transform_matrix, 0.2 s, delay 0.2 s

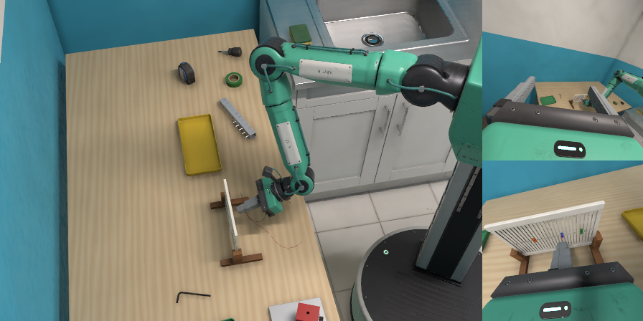R 319 -644 87, 48 -72 -50, -83 -55 0, 0. L 581 34 624, 18 -98 -7, -98 -19 7, 110. Camera 1245 -203 1655, -55 -26 -79, -41 91 -2
right matrix: 0.271 -0.834 0.480 0.319 -0.418 -0.552 -0.722 -0.644 0.867 -0.004 -0.498 0.087; gripper: 0.000
left matrix: 0.080 -0.980 0.181 0.581 -0.059 -0.186 -0.981 0.034 0.995 0.067 -0.072 0.624; gripper: 0.110

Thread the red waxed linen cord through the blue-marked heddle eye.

right matrix: 0.272 -0.833 0.482 0.317 -0.416 -0.553 -0.722 -0.642 0.868 -0.004 -0.497 0.091
left matrix: 0.079 -0.980 0.181 0.581 -0.057 -0.186 -0.981 0.034 0.995 0.067 -0.071 0.624
